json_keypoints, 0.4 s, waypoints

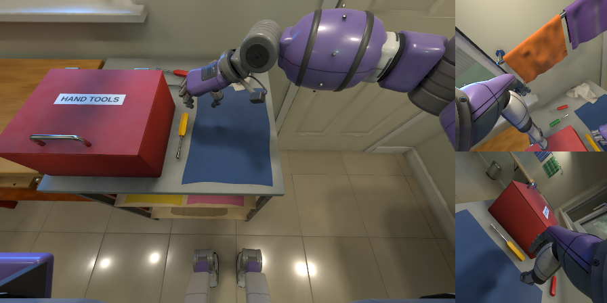R 487 70 953, 27 15 -95, -8 99 13, 47, tips 15 16 125, 21 78 125, 4 78 125, -12 79 122. L 540 215 1386, 0 0 -100, -100 0 0, 96, tips 15 12 123, 21 -106 124, 4 -106 125, -13 -107 122. Base. Head 0 62. Camera 143 0 1316, 47 0 -88, 0 -100 0
{"right": {"points": [454.6, 52.0, 1067.3, 490.0, 37.1, 948.7, 484.4, 103.5, 957.7], "thumb": [15.2, 15.5, 124.7], "index": [20.8, 77.9, 125.4], "middle": [4.3, 77.7, 125.2], "ring": [-12.2, 78.9, 121.6]}, "left": {"points": [540.0, 215.4, 1506.2, 482.0, 215.4, 1386.2, 598.0, 215.4, 1386.2], "thumb": [15.0, 12.0, 123.1], "index": [21.1, -105.7, 124.2], "middle": [4.0, -106.2, 125.3], "ring": [-12.5, -106.9, 121.5]}, "base": [0.0, 0.0, 0.000], "head": [0.001, 1.081]}

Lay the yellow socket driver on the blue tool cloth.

{"right": {"points": [464.8, 52.7, 1079.6, 464.3, 45.1, 955.2, 470.5, 110.8, 969.4], "thumb": [15.2, 15.4, 124.7], "middle": [4.2, 78.3, 125.3], "ring": [-12.2, 79.0, 121.6]}, "left": {"points": [540.1, 215.2, 1506.1, 482.1, 215.2, 1386.1, 598.1, 215.2, 1386.1]}, "base": [-0.2, -0.1, 0.000]}
